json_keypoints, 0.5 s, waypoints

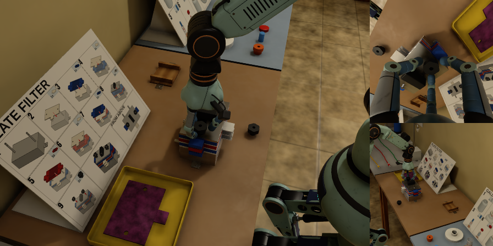R 370 131 128, 1 0 -100, 92 39 1, 41, tips 0 -28 146, 25 14 146, -25 15 146. Camera 176 647 707, 29 -63 -72, -91 -42 0
{"arm": {"points": [368.7, 131.0, 247.6, 341.7, 119.0, 127.4, 397.9, 143.1, 127.9], "thumb": [0.0, -28.1, 146.3], "index": [24.6, 14.4, 146.4], "middle": [-25.0, 14.6, 146.2]}}

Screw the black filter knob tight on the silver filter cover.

{"arm": {"points": [369.0, 131.3, 247.0, 351.8, 111.7, 127.0, 387.3, 150.2, 127.0], "thumb": [0.0, -24.1, 146.3], "index": [20.6, 12.4, 146.4], "middle": [-21.9, 12.8, 146.2]}}
